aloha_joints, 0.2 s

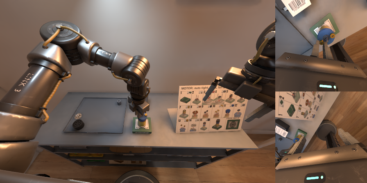R joints 150 41 -113 133 -74 45 -142, 359 -268 340, 0 0 -100, -64 -77 0, 110. L joints 111 5 -106 114 -69 14 -25, 425 37 144, 0 0 -100, -68 -73 0, 14. Torso joints 685. Base. Camera 133 8 587, 73 8 -67, 11 -99 0
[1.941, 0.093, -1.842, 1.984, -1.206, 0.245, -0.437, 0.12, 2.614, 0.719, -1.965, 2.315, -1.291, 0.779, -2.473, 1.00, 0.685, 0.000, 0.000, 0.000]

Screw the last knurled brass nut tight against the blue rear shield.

[1.976, 0.087, -1.894, 1.979, -1.149, 0.262, -0.955, 0.00, 2.613, 0.719, -1.966, 2.313, -1.292, 0.779, -2.476, 1.00, 0.685, 0.000, 0.000, 0.000]
